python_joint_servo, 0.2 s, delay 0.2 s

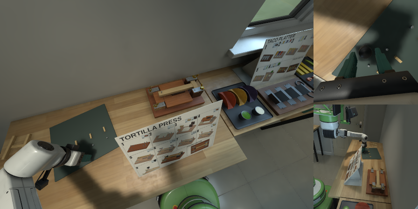R joints -94 67 91 53 -72 -76 65, 611 516 56, 0 0 -100, 45 90 0, 46. Torso joints 578. Base. Head -17 63. Camera 503 177 619, 43 -13 -89, -29 -96 0
arm.servo_j([-1.636, 1.169, 1.592, 0.925, -1.254, -1.318, 1.128])
arm.gripper.move(0.046)
torso.move(0.578)
base.move(0.000, 0.000, 0.000)
head.move(-0.299, 1.100)

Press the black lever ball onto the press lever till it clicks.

arm.servo_j([-1.617, 1.138, 1.588, 0.871, -1.237, -1.284, 1.155])
head.move(-0.298, 1.100)
